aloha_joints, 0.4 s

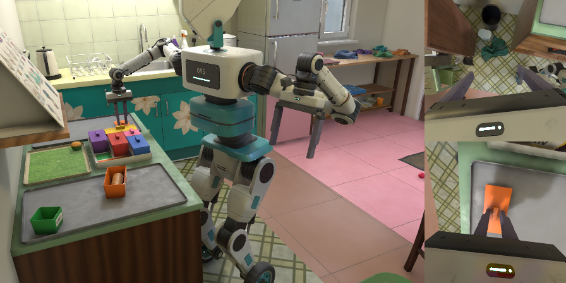R joints 72 116 -94 108 -88 69 -79, 208 -591 29, 0 0 -100, 94 -34 0, 28. L joints 126 122 -85 129 -84 115 -173, 225 499 221, 26 0 -97, 0 -100 0, 128. Torso joints 336. Base. Camera 1091 1087 675, -62 -68 -39, -73 68 -2
[2.198, 2.131, -1.475, 2.245, -1.465, 2.006, -3.012, 1.00, 1.263, 2.033, -1.640, 1.885, -1.543, 1.200, -1.381, 0.22, 0.336, 0.000, 0.000, 0.000]

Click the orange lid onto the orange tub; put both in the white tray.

[2.197, 2.130, -1.475, 2.245, -1.465, 2.006, -3.012, 1.00, 1.263, 2.033, -1.640, 1.885, -1.543, 1.200, -1.390, 0.00, 0.336, 0.000, 0.000, 0.000]
